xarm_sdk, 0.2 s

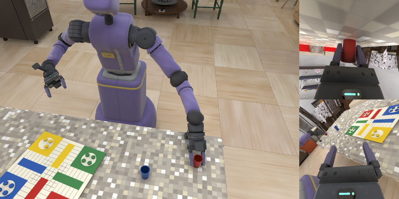R 345 -212 606, 78 61 -13, 54 -76 -37, 68. L 528 446 483, 69 17 -71, -24 97 0, 35. Camera 1020 319 1252, -73 -11 -68, -17 99 2
right.set_servo_cartesian([344.7, -211.9, 605.5, -109.1, -67.3, -34.2])
right.set_gripper_position(850)
left.set_servo_cartesian([528.4, 445.8, 483.0, 179.9, 44.9, -166.2])
left.set_gripper_position(438)

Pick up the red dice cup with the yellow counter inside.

right.set_servo_cartesian([344.6, -211.8, 605.4, -109.1, -67.3, -34.2])
left.set_servo_cartesian([528.6, 445.1, 482.5, 179.9, 45.0, -166.1])
left.set_gripper_position(367)
